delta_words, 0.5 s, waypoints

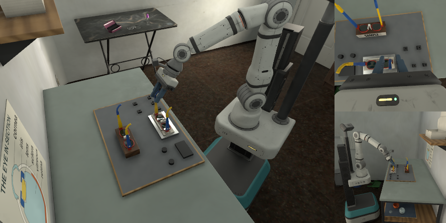R -51 604 768, -50 83 -24, -42 0 91, 33. Base. Camera 741, 0 67 74, 100 0 0

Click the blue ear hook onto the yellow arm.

R right 13 up 10 away 5 open 27
